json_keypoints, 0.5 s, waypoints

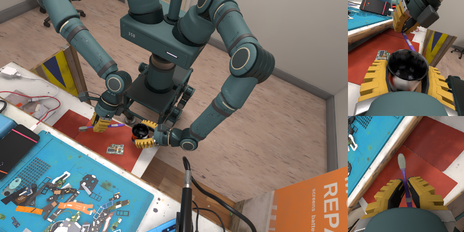R 613 17 74, 55 -14 -82, -60 -76 -26, 6. L 544 161 48, 27 -92 -28, -96 -28 0, 60. Camera 858 319 729, -56 -10 -82, -44 88 19
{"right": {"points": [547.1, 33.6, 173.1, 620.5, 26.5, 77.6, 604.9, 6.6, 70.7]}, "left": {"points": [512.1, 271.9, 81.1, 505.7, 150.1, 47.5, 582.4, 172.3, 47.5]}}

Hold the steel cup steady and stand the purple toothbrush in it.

{"right": {"points": [484.5, 79.0, 217.9, 588.6, 91.9, 158.7, 585.8, 72.9, 153.1]}, "left": {"points": [512.5, 272.0, 80.5, 509.2, 151.1, 46.9, 579.6, 171.5, 46.7]}}
